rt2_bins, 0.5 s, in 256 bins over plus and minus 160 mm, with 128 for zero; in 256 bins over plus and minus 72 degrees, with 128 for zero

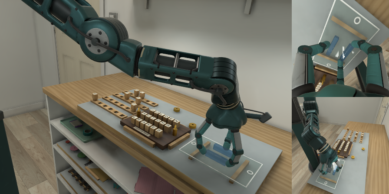R 113 -593 56, 0 -5 -100, -80 59 -3, 66, tips 0 -39 152, 36 21 153, -36 21 153. Base. Camera -396 -437 402, 92 11 -37, 14 -99 6

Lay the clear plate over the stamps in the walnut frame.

0 129 129 144 128 128 128 172 128 136 126 118 123 124 137 122 124 128 128 128
